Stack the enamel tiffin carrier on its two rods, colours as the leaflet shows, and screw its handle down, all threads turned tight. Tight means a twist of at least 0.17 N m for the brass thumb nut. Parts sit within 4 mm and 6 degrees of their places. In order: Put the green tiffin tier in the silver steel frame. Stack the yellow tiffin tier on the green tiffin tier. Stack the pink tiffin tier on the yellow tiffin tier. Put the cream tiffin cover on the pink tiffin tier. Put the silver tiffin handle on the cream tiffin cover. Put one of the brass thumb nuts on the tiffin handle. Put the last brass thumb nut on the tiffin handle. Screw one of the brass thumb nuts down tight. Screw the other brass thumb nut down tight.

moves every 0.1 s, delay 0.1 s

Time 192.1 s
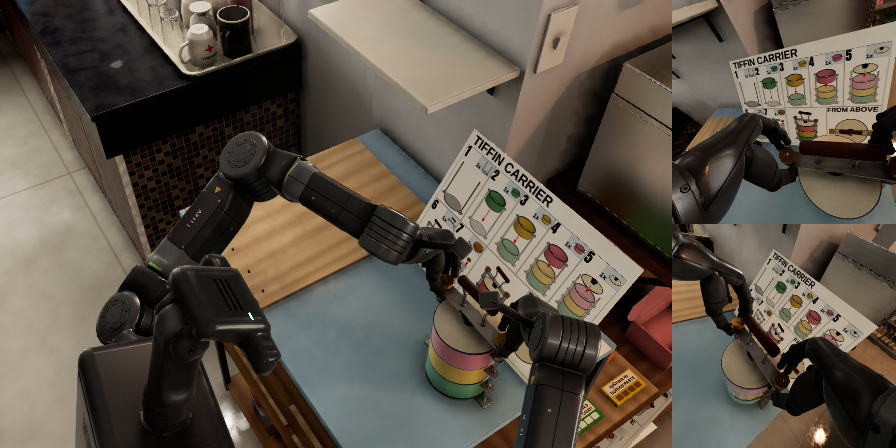C546 R569721397474596513545500590032t514524624i524570625m507571625r490540566l478539559e546708303 L548721428527595487455500411032t515477625i524429625m506430625r490459566l478461560e466689464

Rt501501500 Lt500498500i500501500m500501500
Rt501505500i500496500m500496500 Lt500494500i500505500m500505500
hold
Rt500504500i500496500m500496500 Lt500495500i500505500m500505500
Rt500504500i500496500m500496500 Lt500495500i500505500m500505500
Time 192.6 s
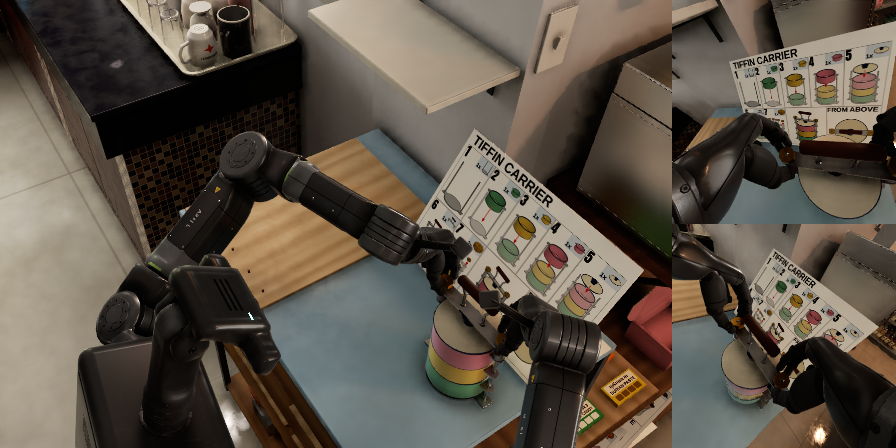C546 R569721397474596513545500590024t515528624i524567625m507567625r490540566l478539559e546708303 L548721428527595487455500411023t515472625i524434625m506434625r490459566l478461560e466689464

Rt500504500i500496500m500496500 Lt499500500i500505500m500501500
Rt500499500i500496500m500496500 Lt500497499i499502499m500502499
Ri500496500m500501500 Lt500490497i499504498m500504498r500500498l501500498
Ri500498500 Lt501485496i499505498m500507498r500500497
Rt500507499m500497499r500500499 Lt501489497m500505498l501500497
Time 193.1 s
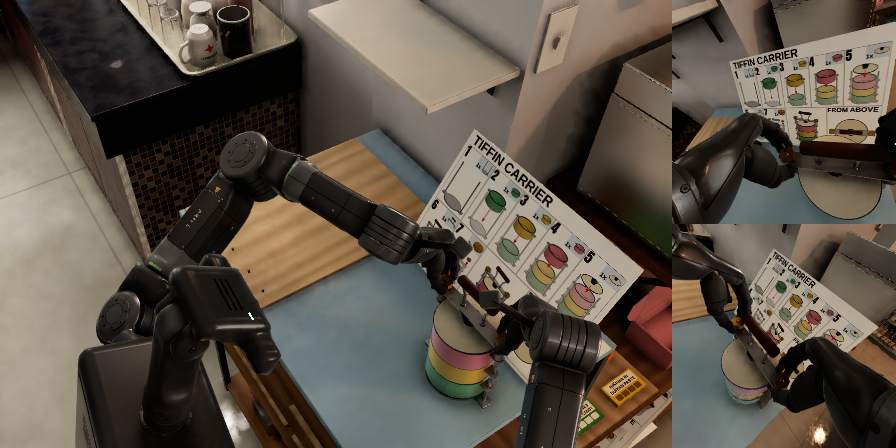C546 R569721398474596513545500590022t515527625i524562625m507565625r490540566l478539559e546708303 L548721428527595487455500411020t515470624i524436625m506435625r490459565l479461559e466689464

Rt501513497i499496498m499494498r500500497l501501498 Lm500506498r500500497l501500497
Rt500511498i499497499 Lr500500497
Rt500511497i499496498r500500497l501501497 Ll500500498
R499499499500515500500m500494498r500500497 L499499501500514500500t500489497r500500497l500500498
